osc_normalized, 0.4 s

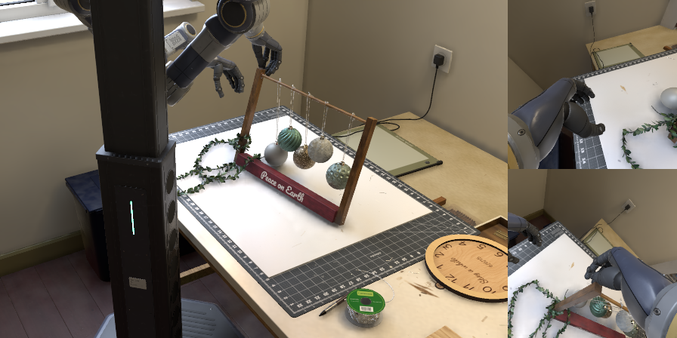R 414 -196 350, -7 5 -100, 80 -59 -9, 0, tips 14 58 121, 24 48 122, 4 45 120, -12 50 121, -28 53 109. L 531 -73 219, -31 -34 -89, -74 67 1, 60, tips 15 -9 125, 21 -84 126, 4 -84 125, -12 -85 122, -27 -87 109. Camera -1387 -538 1088, 84 17 -51, 21 -98 3

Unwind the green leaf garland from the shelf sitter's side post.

[0.000, 0.000, 0.000, 0.000, 0.000, 0.000, 1.00, -0.011, -0.010, -0.005, 0.007, 0.000, 0.007, 0.000, 0.000, 0.000, 0.000, 0.000, 0.000, -0.002, 0.008, 0.000, -0.192, -0.086, 0.152, -0.283, 0.332, 0.010, -0.26, 0.000, 0.000, 0.000, 0.000, 0.000, 0.000, 0.000, 0.000, 0.000, 0.000, 0.000, 0.000, 0.000, 0.000, 0.000]
